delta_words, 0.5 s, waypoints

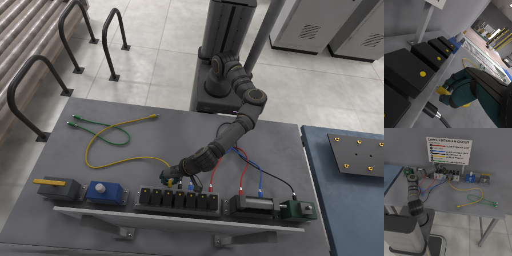R 0 770 215, -1 99 -14, -99 1 12, 10, tips 12 28 104, 20 51 105, 5 52 104. Base. Camera 825, 9 85 52, 99 -11 0

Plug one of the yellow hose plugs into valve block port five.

R left 1 near 7 close 10t505527488i498487495m500487494 B500500500
